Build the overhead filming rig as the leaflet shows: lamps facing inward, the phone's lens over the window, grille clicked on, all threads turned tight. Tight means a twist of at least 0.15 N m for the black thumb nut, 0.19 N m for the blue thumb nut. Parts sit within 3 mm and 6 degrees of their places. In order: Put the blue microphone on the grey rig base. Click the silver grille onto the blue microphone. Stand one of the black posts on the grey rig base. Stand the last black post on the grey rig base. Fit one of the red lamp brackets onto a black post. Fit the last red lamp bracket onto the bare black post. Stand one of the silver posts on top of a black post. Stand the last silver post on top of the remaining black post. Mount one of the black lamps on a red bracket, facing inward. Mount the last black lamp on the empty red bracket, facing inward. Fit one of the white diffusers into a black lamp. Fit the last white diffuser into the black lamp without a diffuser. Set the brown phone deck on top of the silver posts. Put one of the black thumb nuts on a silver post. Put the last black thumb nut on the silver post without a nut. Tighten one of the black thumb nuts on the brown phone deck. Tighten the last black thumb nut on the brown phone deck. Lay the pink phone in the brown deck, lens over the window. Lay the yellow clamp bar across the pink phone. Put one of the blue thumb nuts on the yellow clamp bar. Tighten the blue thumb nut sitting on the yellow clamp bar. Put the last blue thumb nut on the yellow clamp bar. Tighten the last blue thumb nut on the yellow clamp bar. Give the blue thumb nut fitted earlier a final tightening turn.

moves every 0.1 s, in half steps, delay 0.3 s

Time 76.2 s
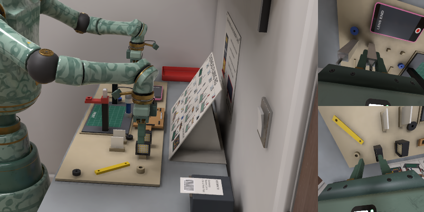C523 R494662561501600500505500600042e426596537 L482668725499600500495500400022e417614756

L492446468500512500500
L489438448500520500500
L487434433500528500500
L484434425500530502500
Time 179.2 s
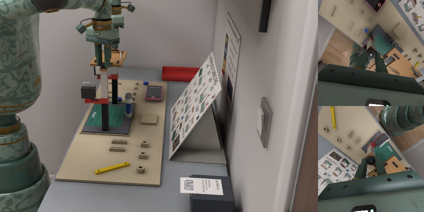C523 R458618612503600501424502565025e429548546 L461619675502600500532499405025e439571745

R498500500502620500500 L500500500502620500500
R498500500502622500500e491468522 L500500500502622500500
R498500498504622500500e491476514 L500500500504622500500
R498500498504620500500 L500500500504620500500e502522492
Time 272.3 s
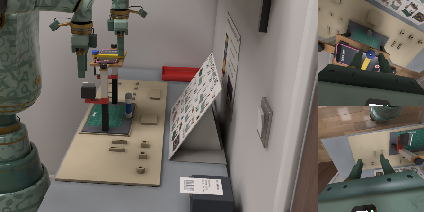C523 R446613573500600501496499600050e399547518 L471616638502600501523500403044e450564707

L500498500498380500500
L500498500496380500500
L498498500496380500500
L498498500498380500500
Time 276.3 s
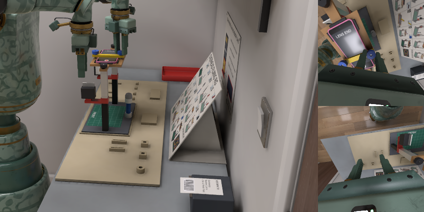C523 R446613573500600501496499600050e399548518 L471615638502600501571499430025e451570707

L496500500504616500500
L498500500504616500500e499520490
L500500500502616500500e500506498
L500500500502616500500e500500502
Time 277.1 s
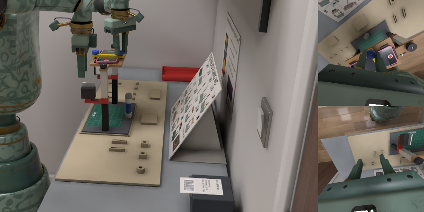C523 R446613573500600501496499600050e399547518 L471615638502600501420502440025e451582704

L498500500504610502500
L498500500502572502500
hold
L496500500
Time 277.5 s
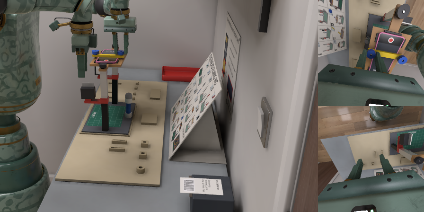C523 R446613573500600501496499600050e399548518 L471615638503600501402503519025e450584704

L496500500500502500500
hold
hold
L498500500500530500500
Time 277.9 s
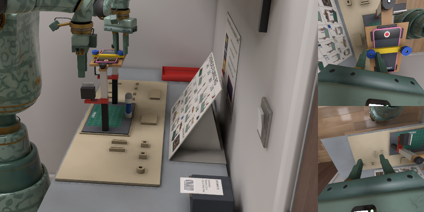C523 R446613573500600501496499600050e399548518 L471615638503600500408502539025e450586702

L500500500502554500500
L498500500502542500500
hold
hold
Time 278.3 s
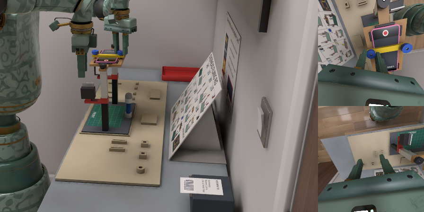C523 R446613573500600501496499600050e399548518 L471615638503600500415502552025e450587702

L498500500500496502500
L498500500500488502521
L498500500500490500500
hold
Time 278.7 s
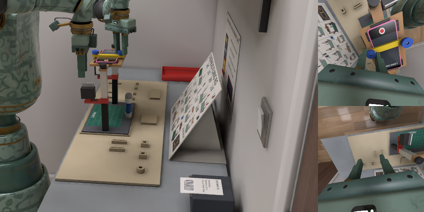C523 R446613573500600501496499600050e399548518 L471615638503600500421502561024e450588702

hold
L500496502
L500490502
L500484500
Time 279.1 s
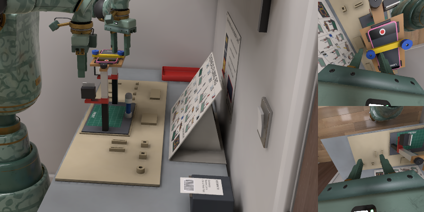C523 R446613573500600501496499600050e399548518 L471615638502600501418502557045e450588702

L498476500
L496470500500496500500
L494462500498482500500
L488460501498464500500
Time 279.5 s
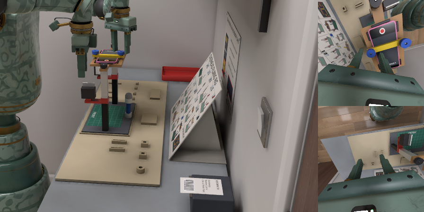C523 R446613573500600501496499600050e399548518 L471613638502600501418502557045e450586702

L480472503498440500500
L472486503498420502500e501462516
L470496504498412502500
L470498504498410500500
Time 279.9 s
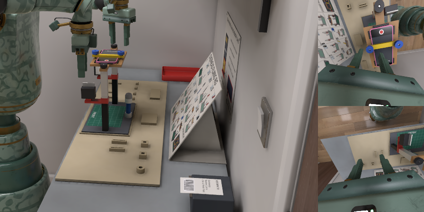C523 R446613573500600501496499600050e399548518 L469606638502600500408502540045e451578703

L472498501498410500500
L470500502498410502500
L470502502498410502500
L470502504498410500500
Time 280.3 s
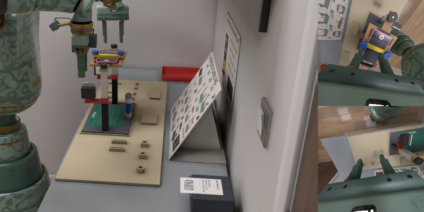C523 R446613573500600501496499600050e399548518 L463605639502600501403502477045e451570707

L470502504498410500500
L470502504498410502500
L472504501498412502500
L472506501500412502500
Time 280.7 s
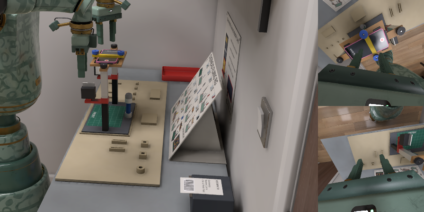C523 R446613573500600501496499600050e399548518 L457606639502600500438501421045e449561710

L472508501500414502500
L474510501500418502500
L480512503500436500500
L486512503500460500500
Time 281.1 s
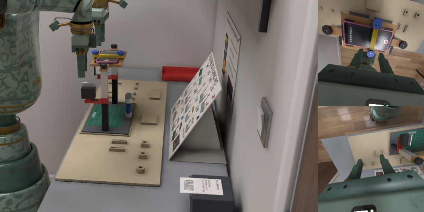C523 R446613573500600501496499600050e399548518 L451607639500600501500501400045e447552712

L494508500500482500500
hold
L498500500
L498498500500500500500
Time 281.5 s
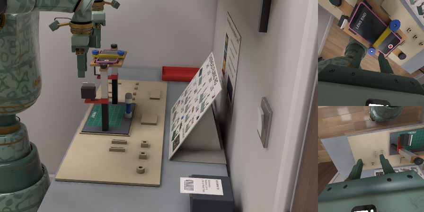C523 R446613573500600501496499600050e399548518 L447610640500600501539501408045e445546712

hold
L498500500
L498508498498500498500
L498516496498500496500
L500520498500500496500
L500520498
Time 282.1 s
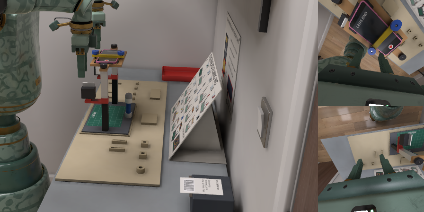C523 R446613573500600501496499600050e399548518 L447610640500600501540501408045e445546711

L500516500
L498512500
L498508502
L500506500500500500460
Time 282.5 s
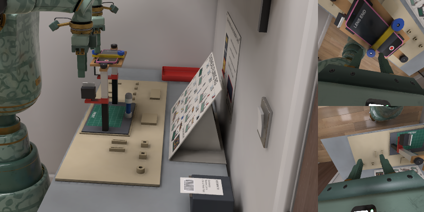C523 R446613573500600501496499600050e399548518 L447614639502600500540499408045e446548711

L500502500500500500460
L498500500500500500466
hold
L498498500500508500500
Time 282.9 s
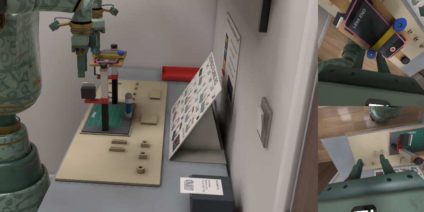C523 R446613573500600501496499600050e399548518 L447616639502600500540499408025e446550711

L500498500500548500500
L500498500502592500500
L498500500502616500500
L498500502502620498500
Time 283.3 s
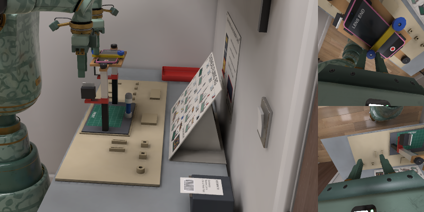C523 R446613573500600501496499600050e399548518 L447616639502600500534500406025e446550711

L498500502502620500500
L500500500504618500500
L500500500504618500500
L498498500504620500500
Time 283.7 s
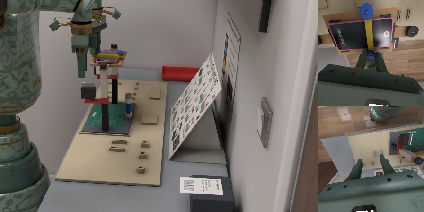C523 R446613573500600501496499600050e399548518 L447616639503600500454501411025e449560712

L498498500502620500500
L498500498502620500500e501558490
L496500498504622500500
L496500498504614500500
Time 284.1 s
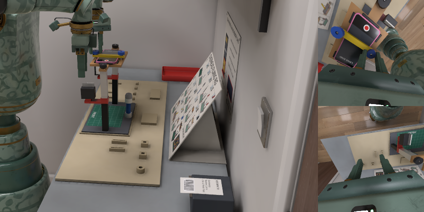C523 R446613573500600501496499600050e399548518 L448616639503600500402503478025e450570711

L496500500502572500500
L498500500502528500500
hold
hold
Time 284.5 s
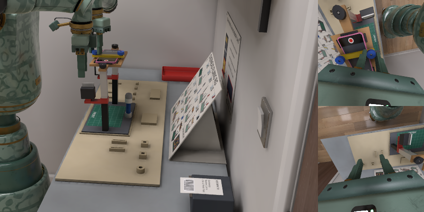C523 R446613573500600501496499600050e399547518 L448616639503600499417503556026e450581709

hold
hold
L496498500
hold
L496500500
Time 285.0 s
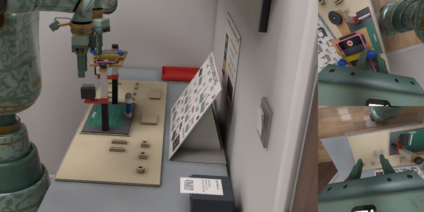C523 R446613573500600501496499600050e399547518 L448616639503600500420503560025e450582709

hold
hold
hold
L502498500500502502500
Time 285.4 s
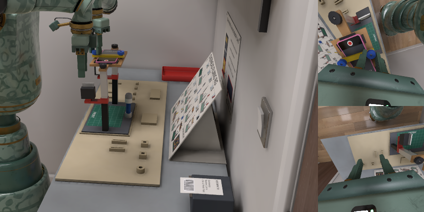C523 R446613573500600501496499600050e399547518 L447616639503600500420503560025e450582709

L506498500500502504500
L508498500500500504500
L508498500500498504500
L510498499498498504500
L510498499
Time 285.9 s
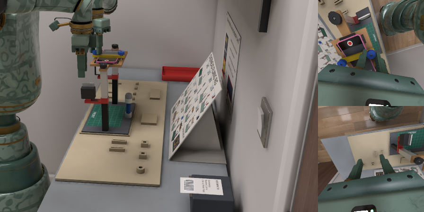C523 R446613573500600501496499600050e399547518 L448616639502600500420501560025e450582709

L506498500500500500500
hold
hold
hold
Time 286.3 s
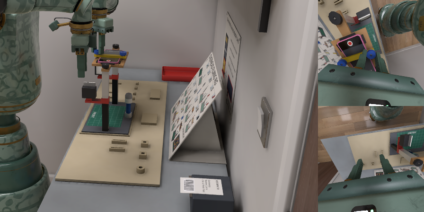C523 R446613573500600501496499600050e399547518 L449616639498600500419499559025e450582708

hold
L500500500
L498500500
L496500502
hold
L496498500
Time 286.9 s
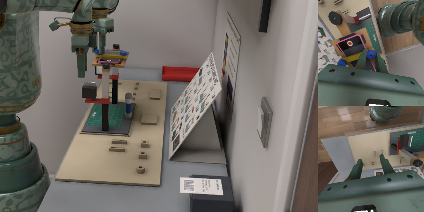C523 R446613573500600501496499600050e399547518 L450616639498600500419499559025e450582708

hold
L496498500
hold
L498498500500500500521
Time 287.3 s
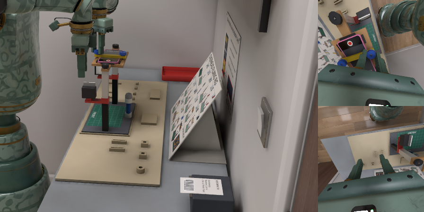C523 R446613573500600501496499600050e399547518 L449616639499600500419499559025e450582709

hold
hold
hold
hold
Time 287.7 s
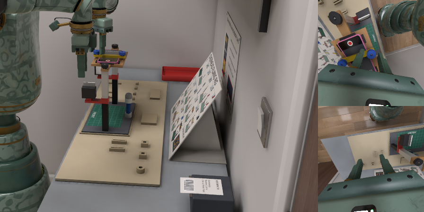C523 R446613573500600501496499600050e399547518 L449616639498600500419499559046e450582709

L500492500
L500484500
L498478502
L498474506500498500504
L501464520500492500500
L502458540500482500500
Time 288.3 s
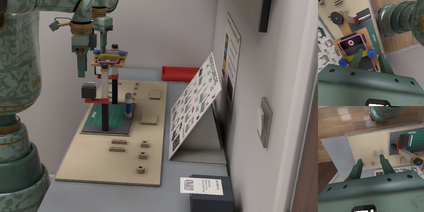C523 R446613573500600501496499600050e399547518 L449614639499600500419499559046e451580708

L503466564500472500500e491470563
L504480582500464500500
L505490592500460500500
L505494594502458502500
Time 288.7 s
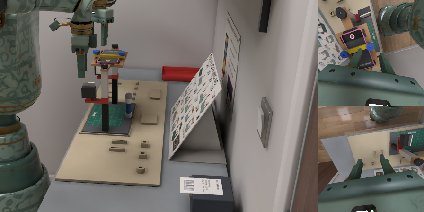C523 R446613573500600501496499600050e399547518 L449607643499600500416499554050e450573713

L505498594502458502500
L505502592502458500500
L505506594502458500500
L505508594502458500500
